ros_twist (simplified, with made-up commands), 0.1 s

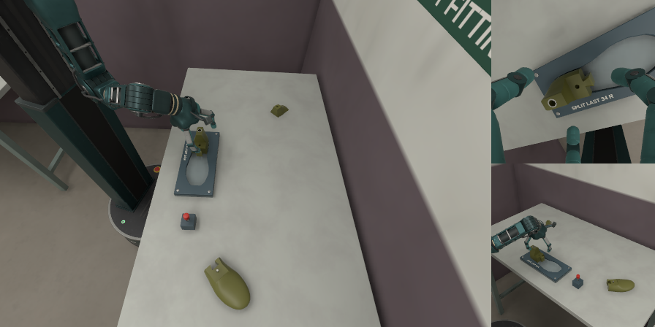R 401 8 124, 17 20 -96, -63 -73 -26, 102, tips 0 -60 153, 51 29 153, -51 30 152. Base. Camera 692 -454 724, -14 55 -82, 95 31 4

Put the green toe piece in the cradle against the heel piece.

twist: {linear: {x: 0.078, y: -0.167, z: -0.002}, angular: {x: -0.79, y: -1.17, z: 0.06}}
gripper: {position: 0.104}
thumb: {thumb_x: 0.000, thumb_y: 0.000, thumb_z: 0.000}
index: {index_x: 0.000, index_y: 0.000, index_z: 0.000}
middle: {middle_x: 0.000, middle_y: 0.000, middle_z: 0.000}
cmd_vel: {linear: {x: 0.000, y: 0.000}, angular: {z: 0.00}}
